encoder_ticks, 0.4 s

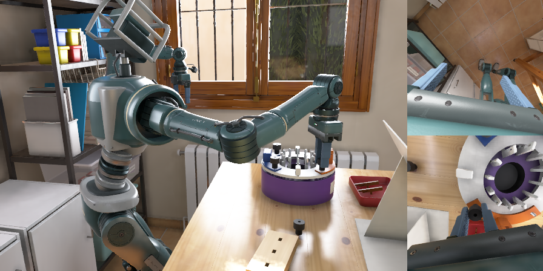R joints 69 77 -49 86 -96 111 -152, 412 -520 122, -2 0 -100, 38 92 -1, 26. L joints -20 124 31 111 122 -85 35, 384 325 186, 0 0 -100, 0 -100 0, 110. Torso joints 392. Base. Camera -310 -1176 465, 46 85 -27, 88 -48 -3
2833,2927,1492,3022,951,3311,321,26,1821,3457,2397,3314,3435,1085,2442,110,392,0,0,2048

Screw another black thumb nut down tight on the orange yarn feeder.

2818,2925,1510,3024,944,3315,898,18,1821,3458,2397,3314,3435,1085,2443,110,392,0,0,2048
